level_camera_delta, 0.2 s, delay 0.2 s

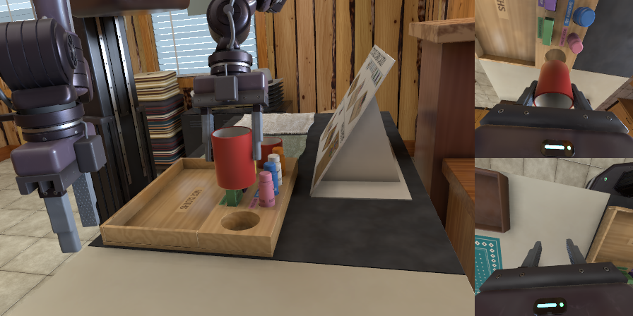R -214 214 408, 0 100 0, 0 0 100, 50. L -24 184 559, -6 94 -33, 98 0 -18, 64. Base. Camera 341, -3 33 95, 100 9 0

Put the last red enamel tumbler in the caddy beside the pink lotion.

R500500501 L500536496499500500495 B500500500
